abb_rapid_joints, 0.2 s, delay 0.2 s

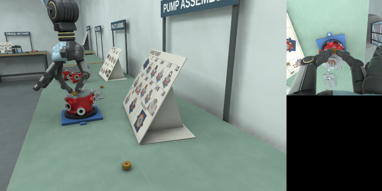R joints -25 35 -62 125 45 46 133, 527 -222 142, 1 -1 -100, -94 34 -1, 8, tips 0 -17 176, 30 125 156, 0 15 178, -30 120 161. Torso joints 528. Base. Camera 437 -1064 338, 40 87 -28, 90 -42 -2
MoveAbsJ [-24.7,35.4,-61.8,124.5,45.1,46.1,133.1], vmax, fine, tool0;
g_MoveTo 8.4;
Set_thumb [0.0,-17.2,176.1];
Set_index [30.3,125.3,156.4];
Set_middle [0.0,14.5,178.4];
Set_ring [-30.3,119.8,161.2];
Set_torso [528.2];
Set_base [0.0,0.0,0.0];

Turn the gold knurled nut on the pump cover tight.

MoveAbsJ [-18.6,29.6,-53.0,124.4,36.3,42.3,101.7], vmax, fine, tool0;
g_MoveTo 7.1;
Set_thumb [0.0,-16.2,176.2];
Set_index [30.3,128.4,153.2];
Set_middle [0.0,14.4,177.8];
Set_ring [-30.3,124.2,156.9];
Set_base [-0.2,0.0,0.0];
